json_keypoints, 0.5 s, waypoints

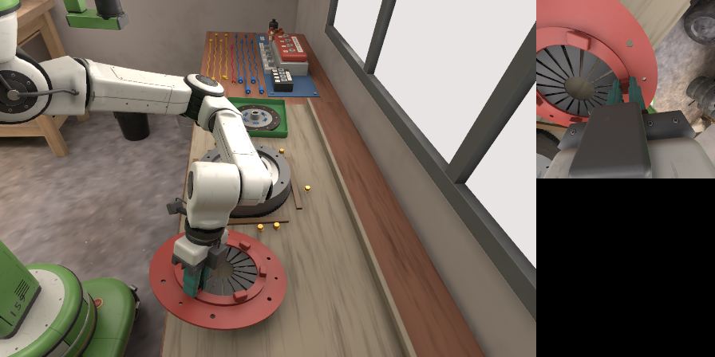R 625 -160 138, -17 -29 -94, -50 -80 33, 15. Base. Camera 734 -451 696, 4 73 -68, 100 0 6
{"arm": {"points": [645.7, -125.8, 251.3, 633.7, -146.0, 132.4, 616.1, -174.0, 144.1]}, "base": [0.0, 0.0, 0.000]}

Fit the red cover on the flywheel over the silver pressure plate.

{"arm": {"points": [724.1, 2.2, 317.4, 678.0, -73.9, 236.4, 671.4, -84.4, 252.4]}, "base": [0.0, 0.1, 0.000]}
